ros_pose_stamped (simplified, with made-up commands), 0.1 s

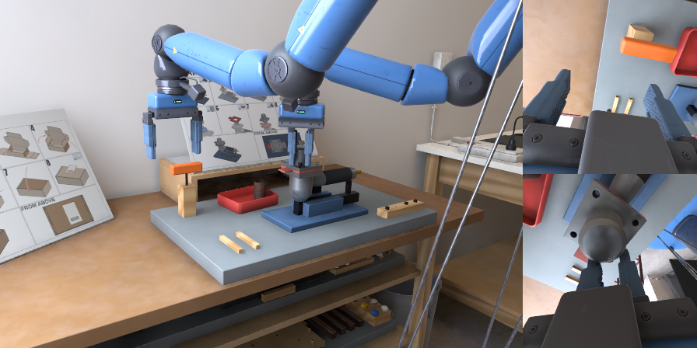R 437 114 186, 0 0 -100, -72 -69 0, 24. L 588 343 202, 0 0 -100, -2 -100 0, 94. Base. Camera -310 746 419, 79 -56 -27, -57 -82 2
right_pose: {position: {x: 0.4365, y: 0.1136, z: 0.1858}, orientation: {x: 0.920, y: -0.393, z: -0.001, w: 0.000}}
right_gripper: {position: 0.0238}
left_pose: {position: {x: 0.5883, y: 0.3430, z: 0.2023}, orientation: {x: 1.000, y: -0.012, z: 0.001, w: 0.000}}
left_gripper: {position: 0.0939}
base: {forward: 0.0000, left: 0.0000, turn_left: 0.000}

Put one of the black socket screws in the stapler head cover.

right_pose: {position: {x: 0.4364, y: 0.1134, z: 0.1866}, orientation: {x: 0.920, y: -0.393, z: -0.001, w: 0.000}}
right_gripper: {position: 0.0249}
left_pose: {position: {x: 0.5882, y: 0.3430, z: 0.2021}, orientation: {x: 1.000, y: -0.012, z: 0.001, w: 0.000}}
base: {forward: 0.0000, left: -0.0001, turn_left: 0.000}
